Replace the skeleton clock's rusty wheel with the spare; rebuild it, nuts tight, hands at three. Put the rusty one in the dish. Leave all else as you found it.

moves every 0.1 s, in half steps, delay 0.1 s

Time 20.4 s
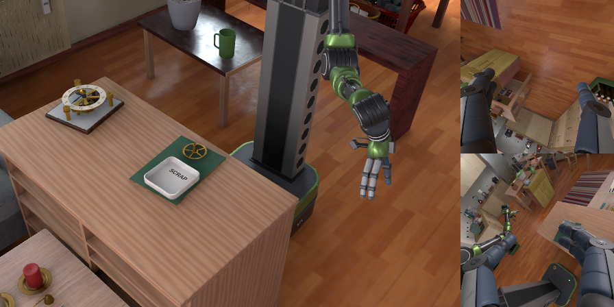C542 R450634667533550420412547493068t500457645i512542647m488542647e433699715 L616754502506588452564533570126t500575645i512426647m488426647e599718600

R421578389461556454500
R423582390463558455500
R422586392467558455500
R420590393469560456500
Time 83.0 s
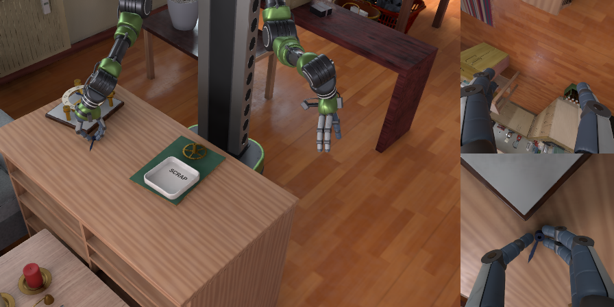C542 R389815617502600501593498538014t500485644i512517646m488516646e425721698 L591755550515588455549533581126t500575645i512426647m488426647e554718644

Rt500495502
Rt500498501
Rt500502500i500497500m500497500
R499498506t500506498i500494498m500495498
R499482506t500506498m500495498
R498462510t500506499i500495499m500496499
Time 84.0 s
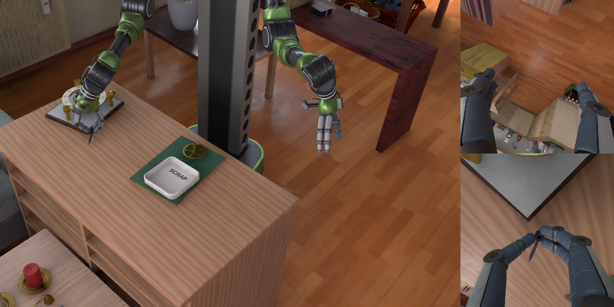C542 R387806621503600501593497537007t500489644i512512645m488513645e427727707 L591755550515588455549533581126t500575645i512426647m488426647e554718644

R464436602504500491500t500500501i500499500m500499500
R463446608504502491500
R462454612505502489500
R462460612504500491500i500500501m500500501
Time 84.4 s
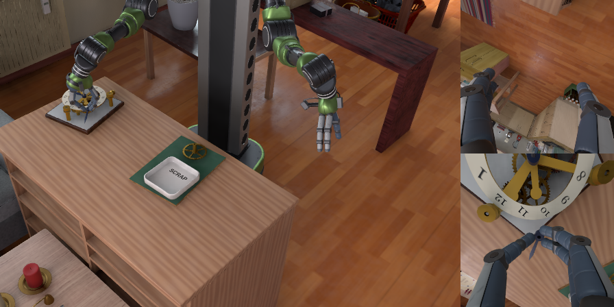C542 R382794638508600503592492537008t500488645i512512646m488513646e428734723 L591754550515588455549533581126t500575645i512426647m488426647e554718644

R464468602504500491500
R469480587504500493500t500500499
R480498561i500499500m500499500
R488514536503500497500t500495501i500503500m500502500
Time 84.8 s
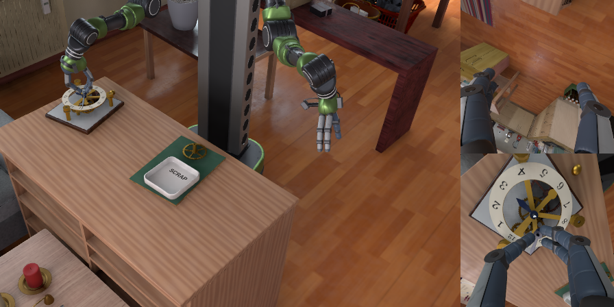C542 R376788654513599505592486537008t500488645i512513647m488513647e429738734 L591754550515588455549533581126t500575645i512426647m488426647e554718643

R494516517t500495501m500503500
hold
Ri500502500
R500500502
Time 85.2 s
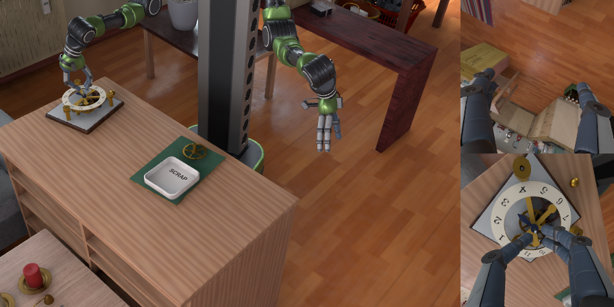C542 R374790661515599506592484536014t500484645i512515647m488515647e429738736 L591755550515588455549533581126t500575645i512426647m488426647e554718643

hold
hold
hold
hold
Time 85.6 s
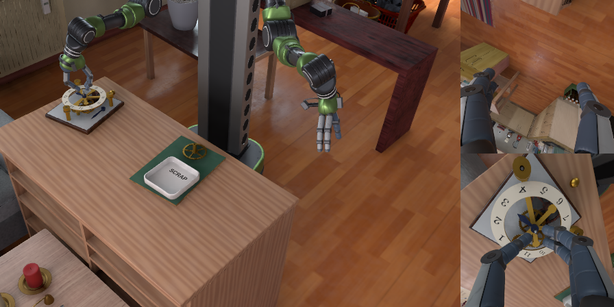C542 R374790661515599506592484536015t500483646i512516647m488516647e429738736 L591754550515588455549533581126t500575645i512426647m488426647e554718643

R499488504
R499480504
R499482504
R500492502
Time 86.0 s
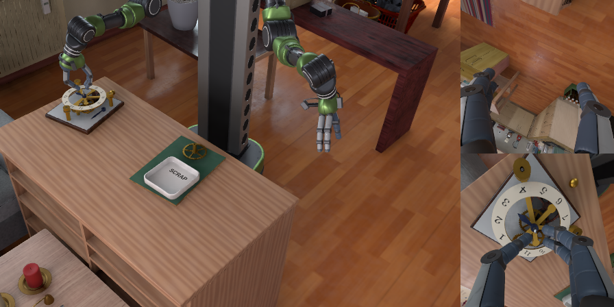C542 R374789661515599506592484536016t500483646i512516647m488516647e429738736 L591755550515588455549533581126t500575645i512426647m488426647e554718643

R500506502
R500516502
R500516502
hold
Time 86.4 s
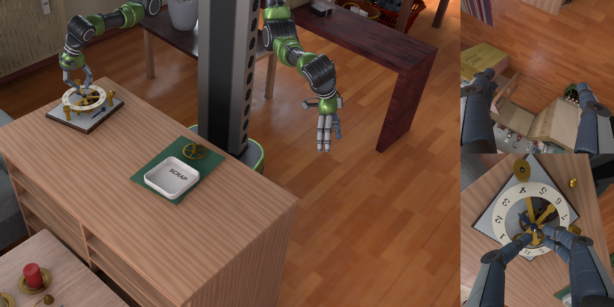C542 R374789661515599506592484536016t500483646i512516647m488516647e429738736 L591755550515588455549533581126t500575645i512426647m488426647e554718643

hold
hold
R499514504
R497532503498502501500
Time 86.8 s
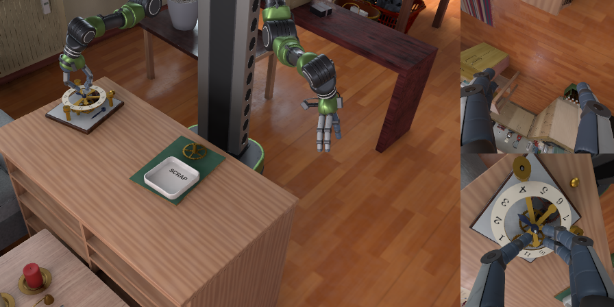C542 R374790661515599506592484536016t500483646i512516647m488516647e429738736 L591755550515588455549533581126t500575645i512426647m488426647e554718643

R497544503
R498544501
R500534502
R500524502
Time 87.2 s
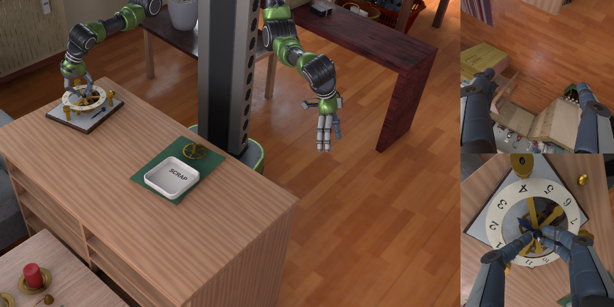C542 R373797661515599505592484536016t500483646i512516647m488516647e429738736 L591755550515588455549533581126t500575645i512426647m488426647e554718643

R499512504
R499506504
hold
Rt500504500i500497500m500496500
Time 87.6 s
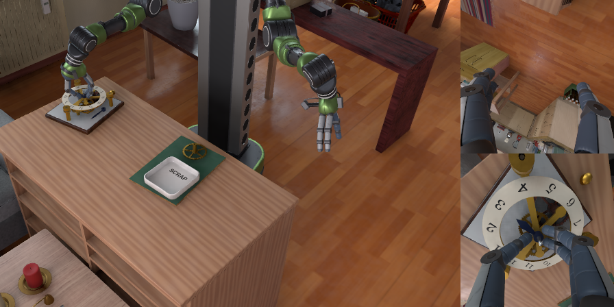C542 R373799660515599505592485536016t500483646i512516646m488516646e429738736 L591755550515588455549533581126t500575645i512426647m488426647e554718643

Rt500505500i500496500
Rt500505500
Rt500506500i500495500m500495500
Rt500501499i500495500
Ri500494500m500494500
Rm500493500
Ri500493499m500493499
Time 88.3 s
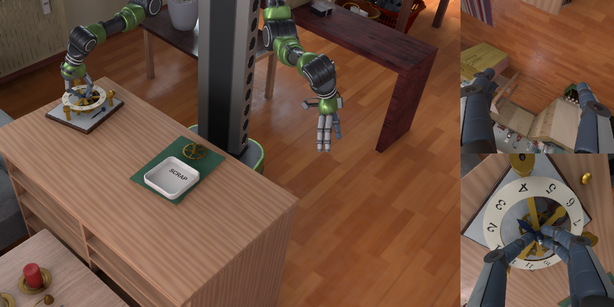C542 R373799660515599505592484536012t500486646i512515647m488515647e429738736 L591755550515588455549533581126t500575645i512426647m488426647e554718643

Ri500493499m500492499
Rt500501500i500493500
Ri500499500m500492499
Ri500499499m500492499
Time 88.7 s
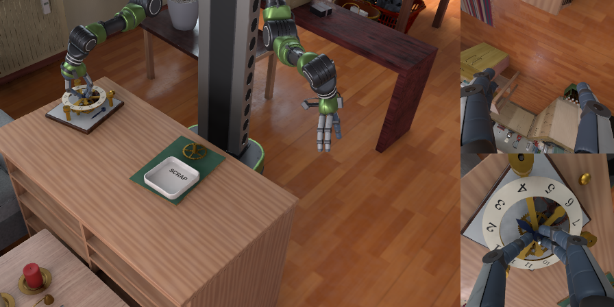C542 R374799661515599505592484536010t500485646i512511648m488512648e429738736 L591755550515588454549533581126t500575645i512426647m488426647e554718643

Rt500506498i500494498m500495498
Rt500510496i500490496m500491496
Rt500514494i500487495m500487494
R499506504i500488495
R499500504t500512495
R499496504
R499492504
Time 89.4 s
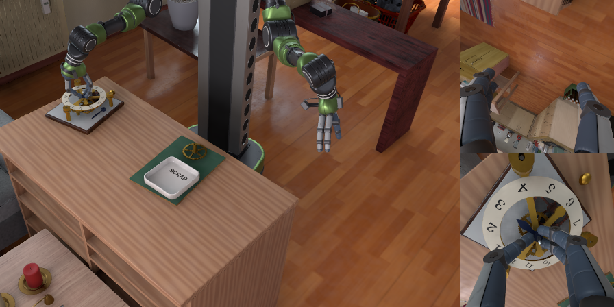C542 R373799660515599505592484535005t500487645i512509646m488510647e429738736 L591755550515588455549533581126t500575645i512426647m488426647e554718643

R499488504
R499484504
hold
hold
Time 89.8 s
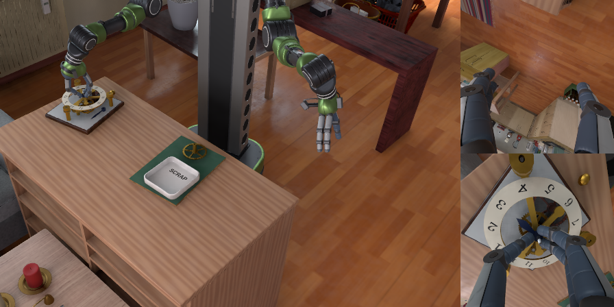C542 R373798661515599505592485536005t500487645i512508647m488509647e429738737 L591755550515588455549533581126t500575645i512426647m488426647e554718643

hold
hold
R500498502
hold
hold
R499498504
R500498502
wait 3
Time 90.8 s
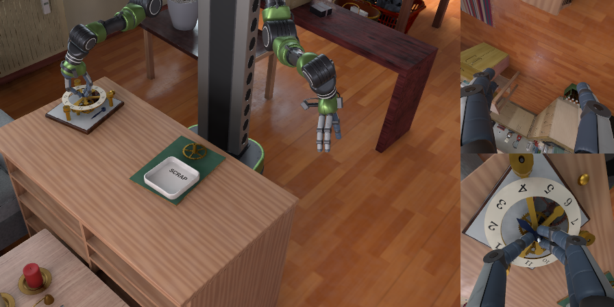C542 R373797661514599505592485536004t500487645i512508647m488509646e429738736 L591754550515588455549533581126t500575645i512426647m488426647e554718644

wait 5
Rt500511495i500491496m500491496
Rt500506497i500497498m500497498
Rt500499500i500504500m500504500
Rt500497500i500507500m500506500
Rt500497501i500507500m500506500
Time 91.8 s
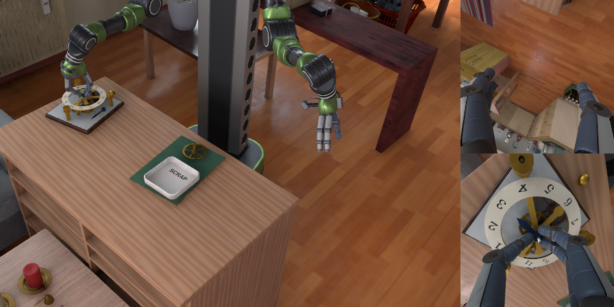C542 R373797660514599505592485536008t500486645i512511647m488512647e429738736 L591754550515588455549533581126t500575645i512426647m488426647e554718643

Rt500497500
Rt500499500i500502500m500502500
R499498504500498502500
R499498504497498503500i500499500m500499500
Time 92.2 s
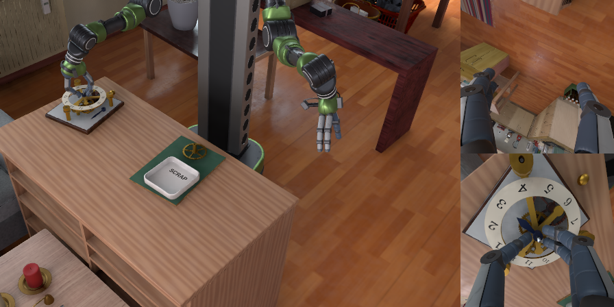C542 R373797660514599505592485536016t500483645i512516647m488516647e429738736 L591755550515588455549533581126t500575645i512426647m488426647e554718643

R499500504497496505500
R500502502497496505500
R501502502499496506500
R500500502499498506500
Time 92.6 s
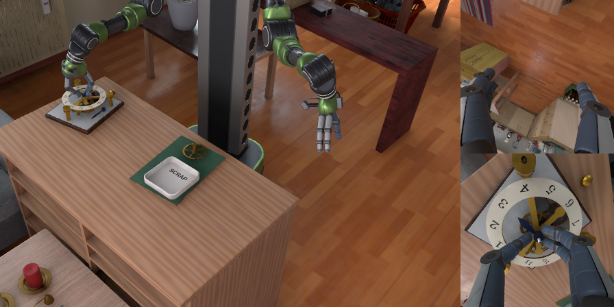C542 R373797661511599504592488538015t500483645i512516647m488515647e430739738 L591755550515588455549533581126t500575645i512426647m488426647e554718643

R500500502497498505500
R500502502497498505500
R501502504497496505500
R501502504497496505500
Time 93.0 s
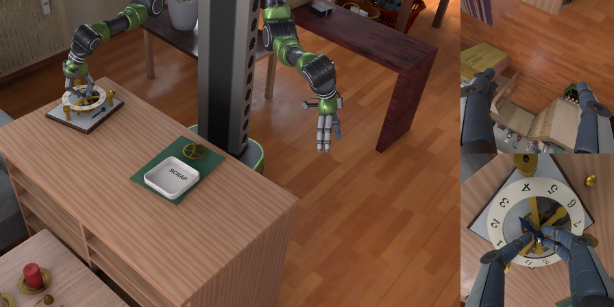C542 R373798660508600503592492539015t500483645i512515647m488515647e431739739 L591755550515588455549533581126t500575645i512426647m488426647e554718643

R501502504499496506500
R500500502499498506500
R500500502497498505500
R500502502497498503500
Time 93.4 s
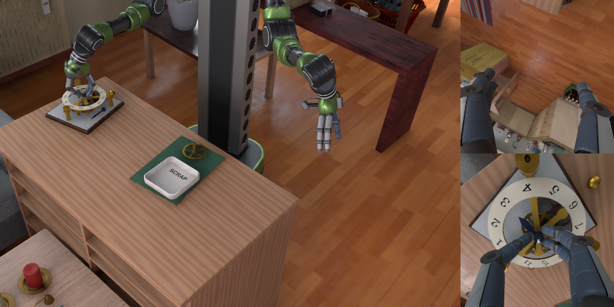C542 R373798661504600502591495541015t500483645i512515647m488515647e433739741 L591754550515588455549533581126t500575645i512426647m488426647e554718643

hold
hold
hold
Rt500505500i500495500m500495500
hold
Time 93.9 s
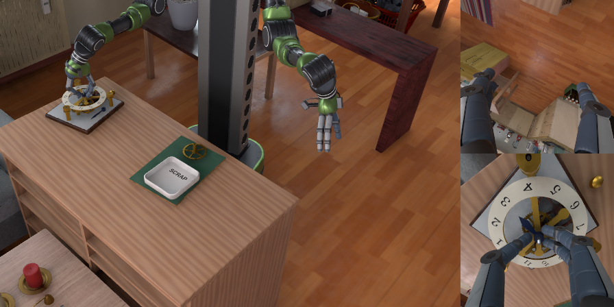C542 R373798661503600501591497542015t500483645i512515647m488515647e433740741 L591755550515588455549533581126t500575645i512426647m488426647e554718643

Ri500495500m500495500
Rt500499500i500495500m500499500
Rt500502499i500498499m500498499
Rt500507497i500496498m500494498
Rt500510496i500495497m500493497
hold
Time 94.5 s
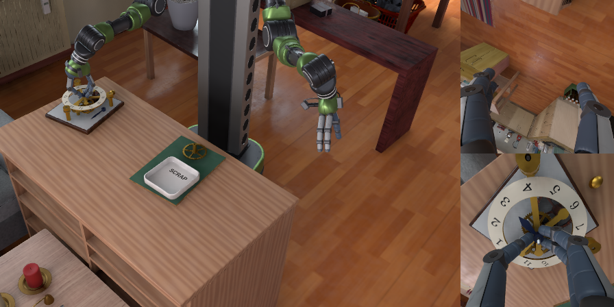C542 R374798661503600501591497542007t500487645i512511647m488512647e433740741 L591755550515588455549533581126t500575645i512426647m488426647e554718643

R499496504t500508497
R499490504i500495498
R499486504m500493497
R500482502t500509497i500494498m500492497
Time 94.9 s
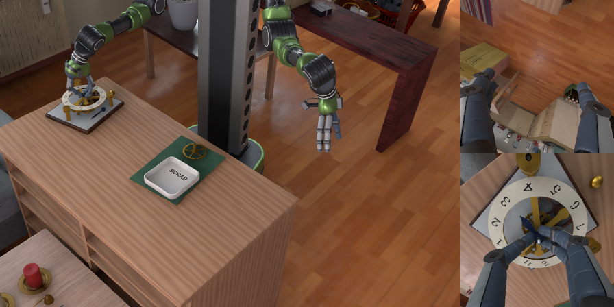C542 R373798661503600501591497542005t500488645i512510646m488511646e433740742 L591755550515588455549533581126t500575645i512426647m488426647e554718643

R500480502t500510496i500493497m500491496
R500480502
R500478502
R500478502
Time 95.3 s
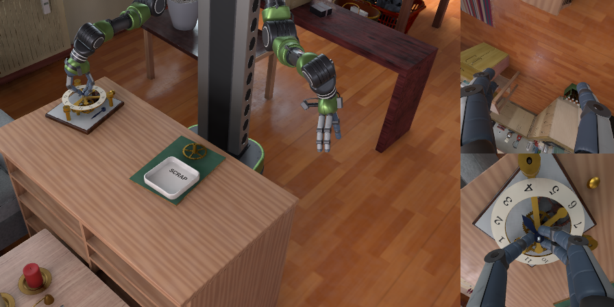C542 R373796661503600501591497542005t500489645i512510646m488511647e433740742 L590755550515588455549533581126t500575645i512426647m488426647e554718643

R500478502i500493497
R500480502
R500482502
R500482502
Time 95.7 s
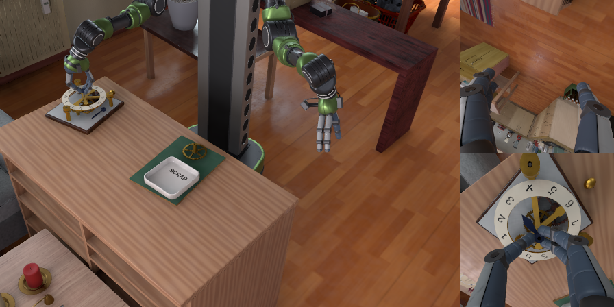C542 R373793661503600501591497542005t500489645i512510646m488511647e433740742 L591755550515588455549533581126t500575645i512426647m488426647e554718644

R499484504
R501492504
hold
hold
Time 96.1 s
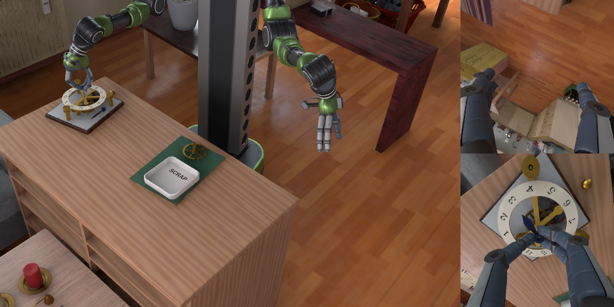C542 R373790661503600501591497542004t500489645i512510646m488511646e433740741 L591755550515588455549533581126t500575645i512426647m488426647e554718643

hold
R500498502
R501492502t500508497i500494498m500492497
R508482502
R518476502i500495498
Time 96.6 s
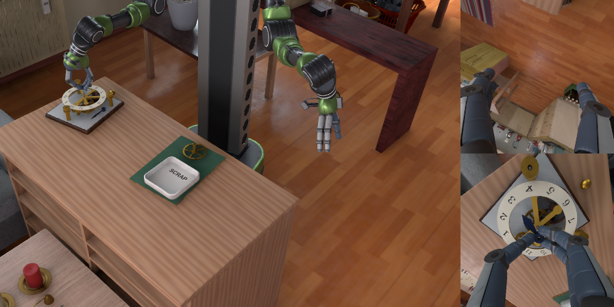C542 R374789661503600501591497542004t500489645i512510646m488511646e433740741 L591755550515588455549533581126t500575645i512426647m488426647e554718643

R545488502500502502500t500507497m500493497
R576504501
R602514501500504502500
R617516500
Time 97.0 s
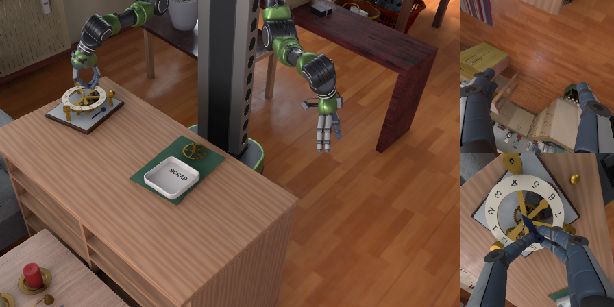C542 R383788660502600501591498541005t500488645i512510646m488511646e436740744 L591755550515588455549533581126t500575645i512426647m488426647e554718643

R623516500498504501500
R623520500498504501500
R619534501498504500500
R613548501500504500500
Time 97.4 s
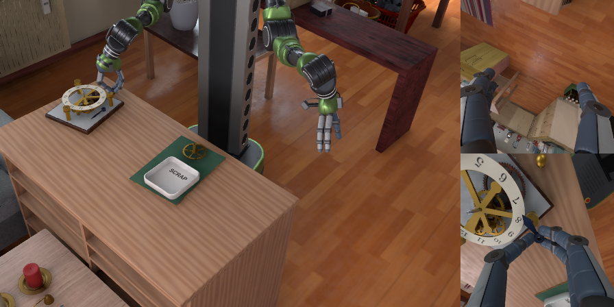C542 R405791660500600500592500539005t500488645i512510646m488511646e440741751 L591755550515588455549533581126t500575645i512426647m488426647e554718643

R598570502500504500500
R584584501
R561586502
R543576502498502500500
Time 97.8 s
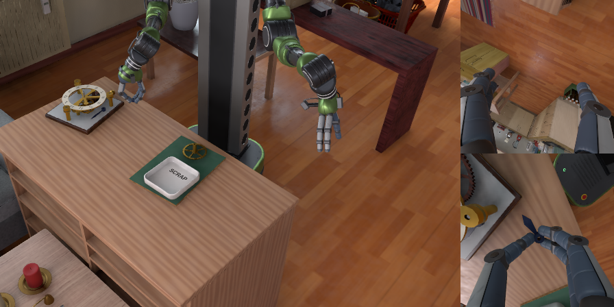C542 R423804660499600500593501537005t500488645i512510646m488511646e441741753 L591755550515588455549533581126t500575645i512426647m488426647e554718643

R522556501
R508538502t500505498i500496499m500495498
R501520502t500502499i500499499m500498499
Rt500499500i500501500m500501500
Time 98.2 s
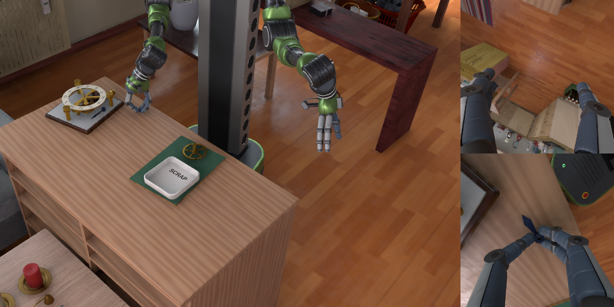C542 R427814660499600499593501536005t500488645i512510646m488511646e441741752 L591755550515588455549533581126t500575645i512426647m488426647e554718643

Rt500498500i500502500m500502500
Rt500497500i500503500m500504500
Rt500496500i500504500m500504500
Ri500504500m500504500
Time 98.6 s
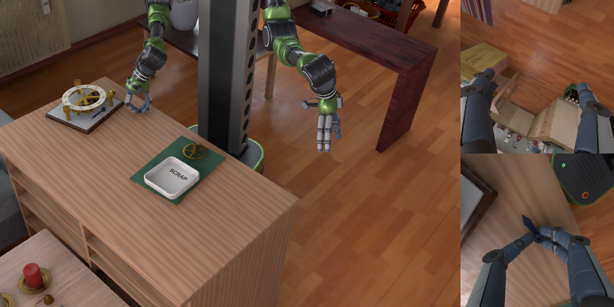C542 R427815660500600499593501536010t500486645i512512646m488513646e441741752 L591755550515588455549533581126t500575645i512426647m488426647e554718643

Rt500497500
Ri500503500
Rm500502500
Rm500502501
Ri500500501
Rm500500501
Rt500504499i500497499m500497499
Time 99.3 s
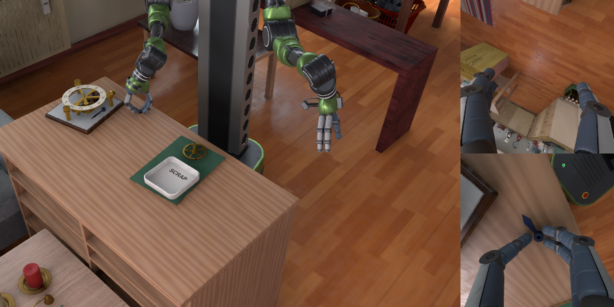C542 R427815660500600499593501536016t500483645i512516646m488516646e441741752 L591755550515588455549533581126t500575645i512426647m488426647e554718643

R500498502t500499501i500501501m500501501
R498480501
R495460503500502500500t500493501i500507501m500507501
R486446507500508500500t500493500i500507500
R473442512500518500500t500495500i500505500
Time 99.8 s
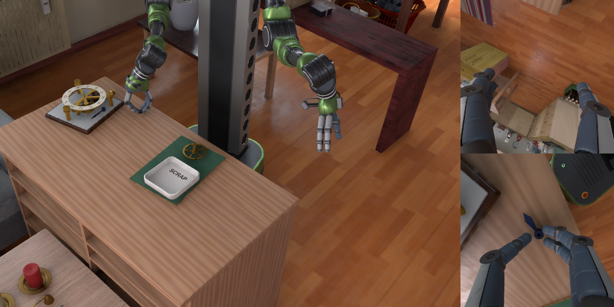C542 R426812660500600499593501536019t500481645i512517647m488518647e441741752 L591755550515588455549533581126t500575645i512426647m488426647e554718643

R455438518500530500500
R441438523500538500500
R434438526500542500500
R434442528502544500500
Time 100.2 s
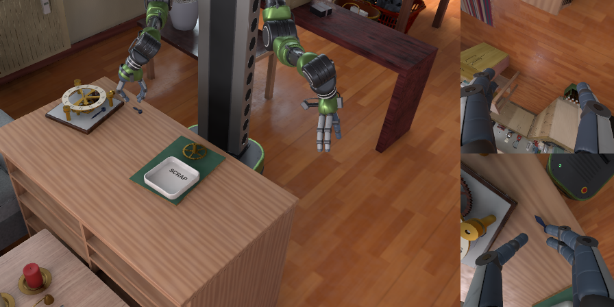C542 R421802662500600499597500524028t500477645i512522647m488522647e441741753 L591755550515588455549533581126t500575645i512426647m488426647e554718643

R434456528502544500500
R434470528502544500500
R433484525500544500500
R433490525500544500500
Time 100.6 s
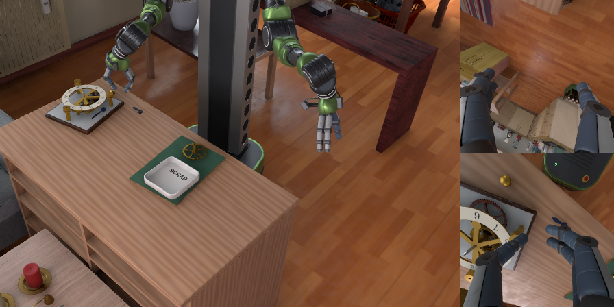C542 R408793667500600500600500494028t500477645i512522647m488522647e441741751 L591755550515588455549533581126t500575645i512426647m488426647e554718643

R432494527500544502500
R432494527500544502500
R432494527501544502500
R432494527502544500500
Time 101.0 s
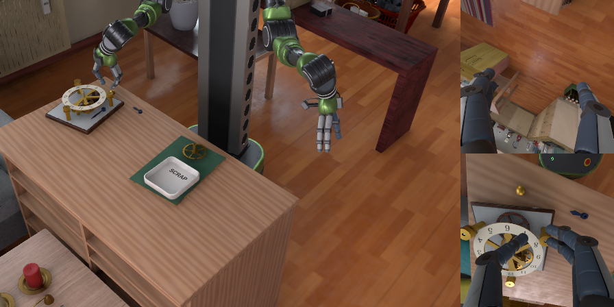C542 R395791671500600499594500466028t500477645i512522647m488522647e439741748 L591755550515588455549533581126t500575645i512426647m488426647e554718643

R432494527500544500500
R434494528500544500500
R434494528500544500500
R434494528502544500500
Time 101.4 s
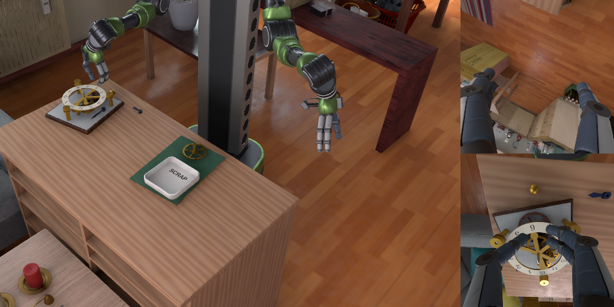C542 R383790676500600499581500442028t500477645i512522647m488522647e436740743 L591755550515588455549533581126t500575645i512426647m488426647e554718643

R432494527500544500500
R434494526500544502500
R439492525500540502500
R448496523502534500500
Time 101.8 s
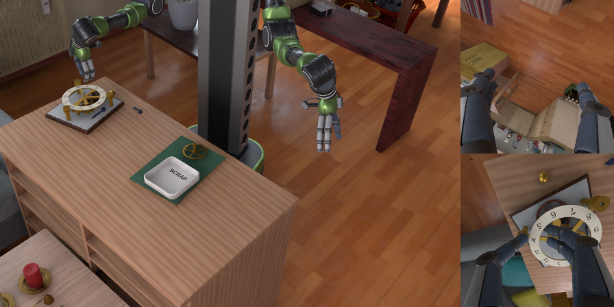C542 R371789680500600500562500422028t500477645i512522647m488522647e430739738 L591755550515588455549533581126t500575645i512426647m488426647e554718643

R461504516502524500500
R477512509500516500500
R490510506
hold
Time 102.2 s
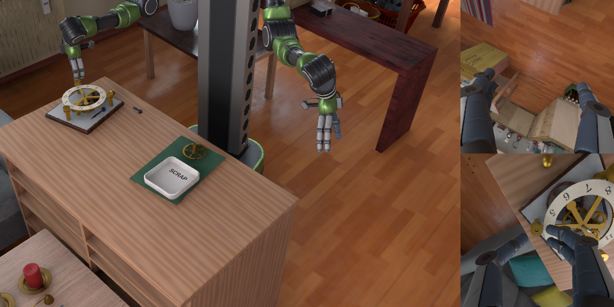C542 R364790683499600500549501413028t500477645i512522647m488522647e426738735 L591754550515588455549533581126t500575645i512426647m488426647e554718643

hold
hold
R499518504500502500500
R497536503500504500500
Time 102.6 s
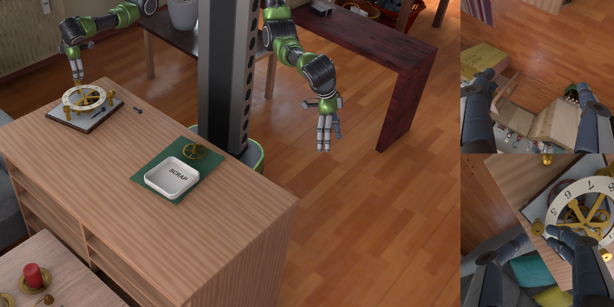C542 R363791683499600500547500412028t500477645i512522647m488522647e426738735 L591755550515588455549533581126t500575645i512426647m488426647e554718643

R497542503
R497536503
R499522504
hold
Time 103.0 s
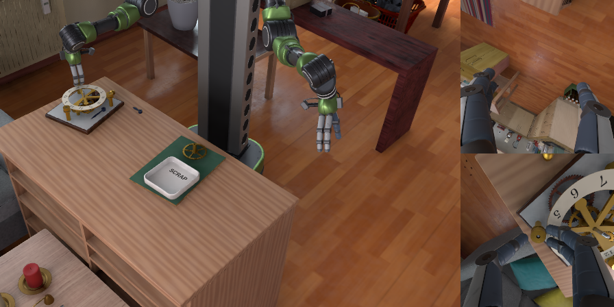C542 R363798683500600500545500411028t500477645i512522647m488522647e425737735 L591755550515588455549533581126t500575645i512426647m488426647e554718643

hold
Rt500504500i500495500m500495500
R500500502t500505500i500494500m500494500
Rt500505500m500494500
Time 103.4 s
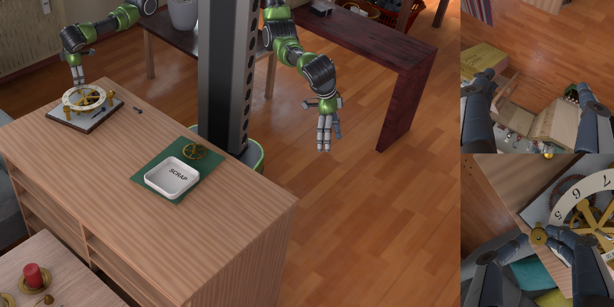C542 R363798683499600500545500411025t500478645i512520647m488520647e425737735 L591754550515588455549533581126t500575645i512426647m488426647e554718643

Rt500502500i500499500m500499500
Rt500505498i500495498m500495498
Rt500514494i500488495m500489495
Rt500521490i500482493m500482493
Ri500483493m500483493
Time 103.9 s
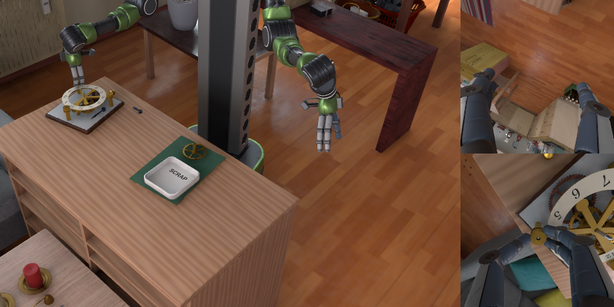C542 R363798683499600500545500411017t500482645i512517646m488516646e425737735 L591755550515588455549533581126t500575645i512426647m488426647e554718643

R500498502500492500500t500520491i500483493
R500498502500454500500
R500498502500410500500
R500498502500380500500
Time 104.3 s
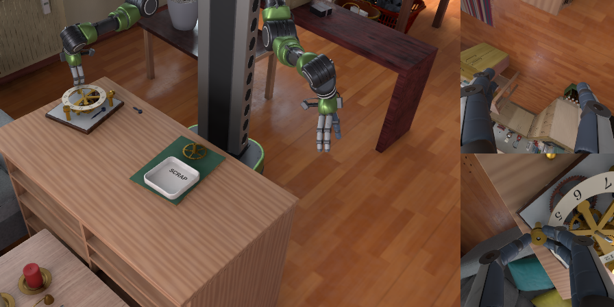C542 R363799683500600500553500415014t500484644i512516646m488515646e426738736 L590754550515588455549533581126t500575645i512426647m488426647e554718643

R500498502500370500500
R500498500500366500500
R500498500500366500500
R500498500498370500500
